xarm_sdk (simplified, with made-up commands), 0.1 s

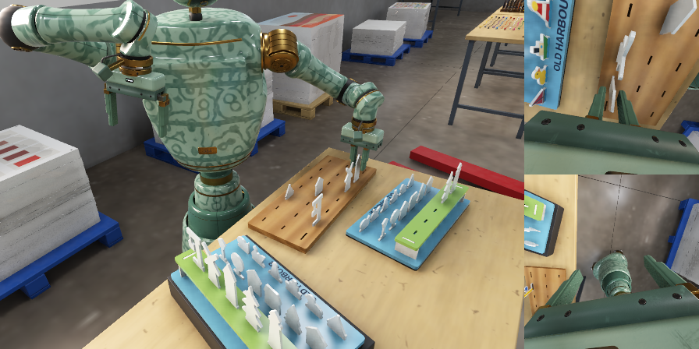R 438 -105 312, 2 -16 -99, -28 -95 15, 110. L 243 464 74, -1 0 -100, -62 -78 1, 22. Base. Camera 1195 155 627, -86 1 -52, 3 100 -3
right.set_servo_cartesian([438.0, -105.2, 312.3, 171.4, -3.9, -16.1])
right.set_gripper_position(850)
left.set_servo_cartesian([242.7, 464.3, 73.5, 179.6, 0.3, -38.3])
left.set_gripper_position(166)
base.move(0.0, 0.0, 0.0)

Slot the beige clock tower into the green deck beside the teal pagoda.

right.set_servo_cartesian([438.0, -105.4, 312.1, 171.4, -3.9, -16.1])
left.set_servo_cartesian([243.0, 464.4, 65.1, 179.9, 0.3, -38.4])
